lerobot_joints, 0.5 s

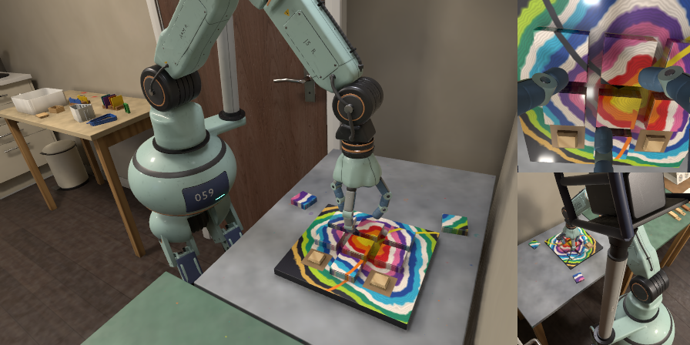R joints -17 34 101 -4 36 26, 473 149 74, 2 0 -100, 99 -11 2, 67, tips 0 -42 147, 36 20 147, -36 21 146. Torso joints 279. Base. Camera 856 -335 525, -74 48 -48, 59 80 -11
{"j1.pos": -16.8, "j2.pos": 34.4, "j3.pos": 101.2, "j4.pos": -3.9, "j5.pos": 36.1, "j6.pos": 26.1, "grip.pos": 47, "thumb_x.pos": 0.0, "thumb_y.pos": -41.7, "thumb_z.pos": 146.7, "index_x.pos": 36.1, "index_y.pos": 20.3, "index_z.pos": 146.7, "middle_x.pos": -35.8, "middle_y.pos": 20.5, "middle_z.pos": 146.3, "t1.pos": 278.8, "forward.pos": 0.0, "left.pos": 0.0, "turn_left.pos": 0.0}

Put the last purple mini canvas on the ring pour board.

{"j1.pos": -22.8, "j2.pos": 25.3, "j3.pos": 121.9, "j4.pos": -6.0, "j5.pos": 25.3, "j6.pos": 5.7, "grip.pos": 47, "thumb_x.pos": 0.0, "thumb_y.pos": -41.9, "thumb_z.pos": 146.7, "index_x.pos": 36.2, "index_y.pos": 19.8, "index_z.pos": 146.8, "middle_x.pos": -35.7, "middle_y.pos": 20.8, "middle_z.pos": 146.3, "t1.pos": 278.8, "forward.pos": 0.0, "left.pos": -0.2, "turn_left.pos": 0.0}
